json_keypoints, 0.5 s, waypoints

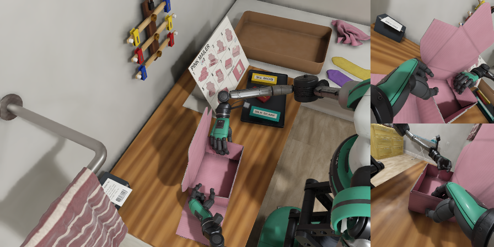R 481 -102 43, -35 24 -90, 7 97 23, 24, tips 18 27 123, 20 65 124, 4 68 125, -12 69 121, -27 69 109. L 502 120 79, 2 -97 -24, -100 -2 -3, 19, tips 12 -23 124, 14 -71 127, 7 -43 74, -10 -40 66, -22 -39 59. Base. Camera 323 652 1195, 26 -56 -79, -93 -38 -4
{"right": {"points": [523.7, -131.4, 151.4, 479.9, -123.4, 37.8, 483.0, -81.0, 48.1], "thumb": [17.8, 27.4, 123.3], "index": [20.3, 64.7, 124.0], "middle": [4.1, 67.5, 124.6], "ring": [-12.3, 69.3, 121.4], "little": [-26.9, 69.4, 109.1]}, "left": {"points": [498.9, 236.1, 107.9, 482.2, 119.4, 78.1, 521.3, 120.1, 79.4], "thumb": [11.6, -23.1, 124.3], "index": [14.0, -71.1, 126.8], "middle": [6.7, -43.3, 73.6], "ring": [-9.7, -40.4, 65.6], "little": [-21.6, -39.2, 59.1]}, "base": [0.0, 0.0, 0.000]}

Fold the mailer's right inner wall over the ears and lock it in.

{"right": {"points": [520.8, -128.4, 142.7, 476.1, -120.9, 29.0, 480.2, -74.1, 40.7], "thumb": [14.9, 25.3, 124.0], "index": [21.2, 69.4, 124.9], "middle": [4.1, 69.7, 124.7], "ring": [-12.3, 68.0, 120.5], "little": [-27.6, 68.3, 109.1]}, "left": {"points": [483.7, 231.4, 72.1, 468.8, 114.9, 42.5, 501.9, 115.1, 43.7], "thumb": [-3.1, -24.6, 122.9], "index": [15.8, -60.9, 125.2], "middle": [6.7, -43.3, 73.8], "ring": [-9.8, -40.5, 64.6], "little": [-21.5, -39.5, 58.2]}, "base": [-0.2, -0.2, 0.000]}
